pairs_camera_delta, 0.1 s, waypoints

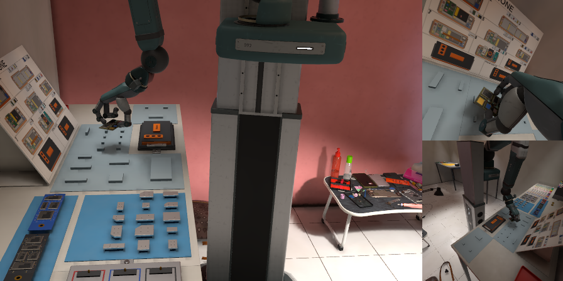R -283 -38 1287, -10 96 26, -93 -18 31, 24, tips 16 20 107, 16 74 107, 7 43 69. Base. Camera 527, 3 -93 -38

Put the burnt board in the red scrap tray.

position x=+0 y=+0 z=-1 rotation rx=+0.1 ry=+0.0 rz=+0.0 grip=-15 thumb thumb_x=+0 thumb_y=+2 thumb_z=-1 index index_x=+0 index_y=-3 index_z=-1 middle middle_x=+0 middle_y=+0 middle_z=+1 | base forward=-29 left=+1 turn_left=-2.3
